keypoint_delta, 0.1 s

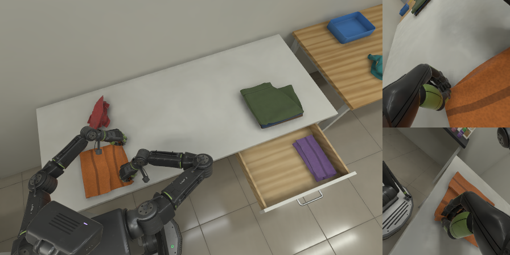R -355 1251 292, -5 100 -3, -93 -5 -37, 0, tips 17 46 119, 21 59 124, 4 58 123, -12 58 122, -28 61 110. L -441 1251 491, -6 100 -2, -93 -6 -37, 0, tips 17 -48 119, 21 -63 125, 4 -61 124, -12 -60 122, -28 -62 109. Base. Camera 2066, -2 90 43, 100 2 0

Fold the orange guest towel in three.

R498503499502500500502500500t503523488i499481493m500494498r500498500l500498500 L496504498500500500500500500t503477487i499522491m500509497r500502500l500502500 B500500500
